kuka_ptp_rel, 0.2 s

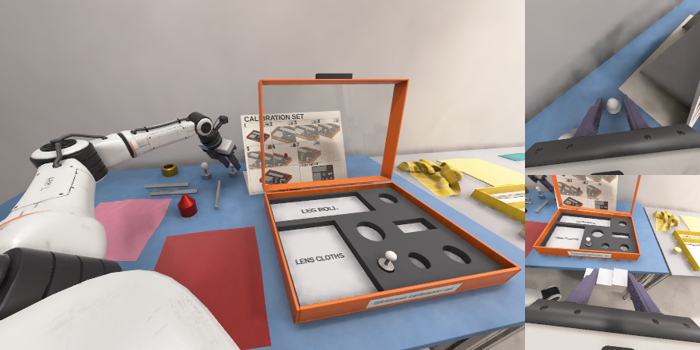R joints 54 76 -21 127 103 -75 2, 431 -220 184, 49 54 -68, 74 -67 0, 67. L joints 124 86 -120 82 82 -60 17, 526 639 52, 54 19 -82, 32 -95 0, 46. Torso joints 245. Base. Head 45 30. Camera 134 64 399, 61 61 -50, 71 -71 0

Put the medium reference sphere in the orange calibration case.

R: GRIP(56.9)
L: GRIP(39.0)
